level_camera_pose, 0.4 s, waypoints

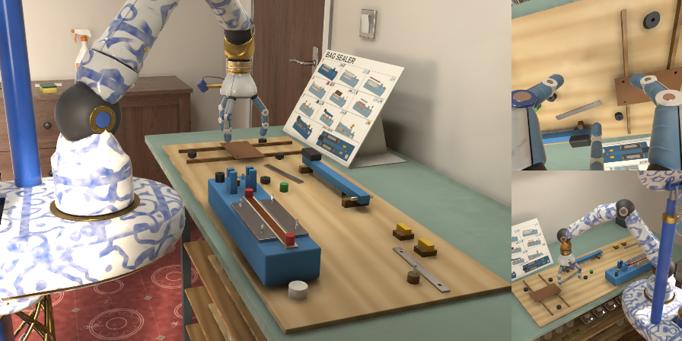R -38 360 1371, 0 100 -1, 37 1 93, 109, tips 0 -62 147, 54 31 147, -54 31 147. Base. Camera 470, 1 32 95, 100 -2 0
R490590593500600499537501593109t500500500i500500500m500500500 B500500500

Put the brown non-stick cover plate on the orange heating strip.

R494597610499600499487501599109
